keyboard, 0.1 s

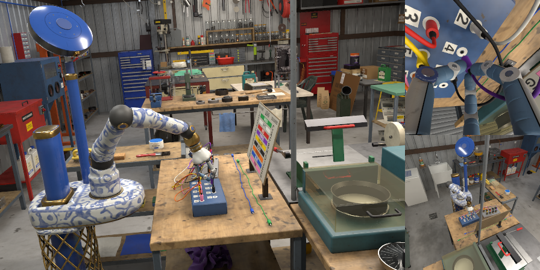R -2 668 1633, 39 92 1, 92 -39 8, 7, tips 0 -19 147, 8 1 143, -8 1 142. Base. Camera 1685, -2 27 96, 100 7 0

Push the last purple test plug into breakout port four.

> f3 z2
